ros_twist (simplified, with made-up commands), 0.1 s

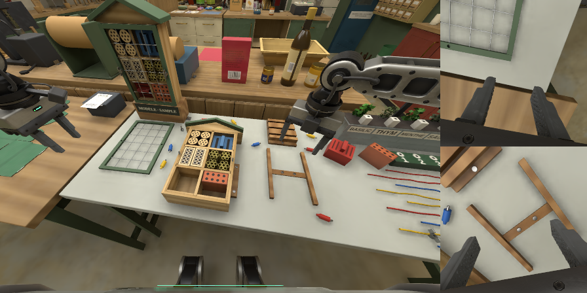R 421 -239 116, 0 0 -100, -58 -81 0, 88. L 397 422 151, 0 0 -100, -99 15 0, 45. Base. Head 0 49. Camera 118 0 444, 66 0 -75, 0 -100 0

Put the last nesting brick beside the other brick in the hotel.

right_twist: {linear: {x: 0.017, y: -0.274, z: 0.000}, angular: {x: -0.03, y: 0.00, z: -0.45}}
right_gripper: {position: 0.088}
left_twist: {linear: {x: 0.000, y: 0.000, z: 0.000}, angular: {x: 0.00, y: 0.00, z: 0.00}}
left_gripper: {position: 0.045}
cmd_vel: {linear: {x: 0.000, y: 0.000}, angular: {z: 0.00}}
head: {pan: 0.00, tilt: 0.00}
